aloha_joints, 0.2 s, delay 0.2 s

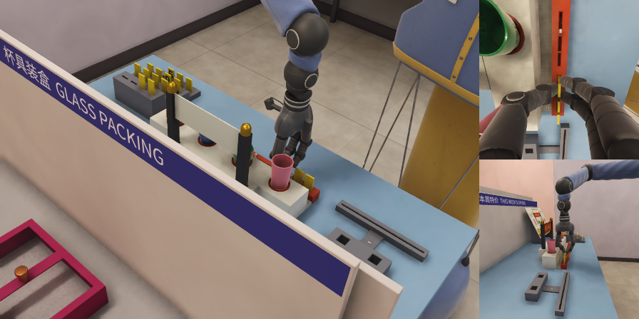R joints 101 24 -114 116 -70 1 -13, 627 -53 81, -2 -2 -100, -97 -23 3, 0, tips 0 -11 176, 15 10 178, -15 11 178. Torso joints 694. Base. Camera 1329 681 942, -45 -61 -65, -83 56 6
[1.756, 0.425, -1.994, 2.032, -1.215, 0.019, -0.230, 0.00, 0.000, -0.011, 0.176, 0.015, 0.010, 0.178, -0.015, 0.011, 0.178, 0.694, 0.000, 0.000, 0.000]

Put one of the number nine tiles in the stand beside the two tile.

[1.744, 0.424, -1.999, 2.027, -1.209, 0.004, -0.233, 0.00, 0.000, -0.002, 0.172, 0.015, 0.003, 0.175, -0.015, 0.004, 0.175, 0.694, 0.000, 0.000, 0.000]
